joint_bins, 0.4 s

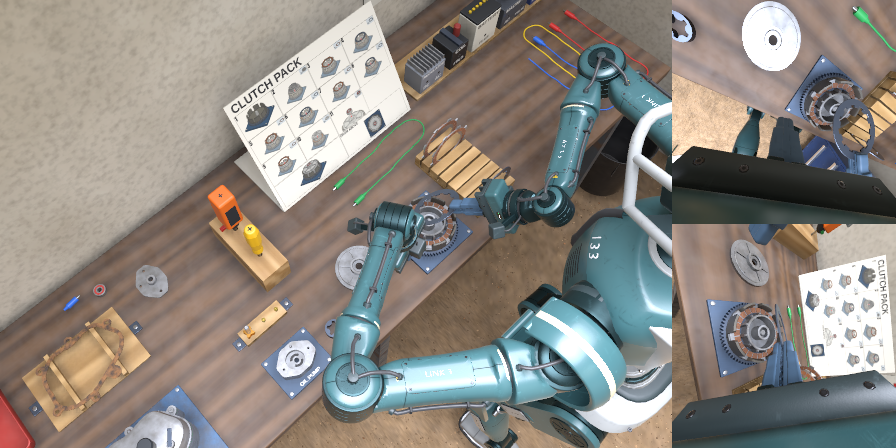R joints 83 17 -105 132 20 -88 19, 383 41 150, 74 33 -59, 60 8 79, 2. L joints 99 59 -104 121 98 -74 78, 382 192 145, -2 -20 -98, 32 -93 18, 0. Torso joints 406. Base. Camera 82 597 1328, 34 -27 -90, -68 -74 -4

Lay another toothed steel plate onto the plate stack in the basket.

110 105 73 110 37 102 147 1 128 128 128 128 128 128 128 1 128 128 128 128
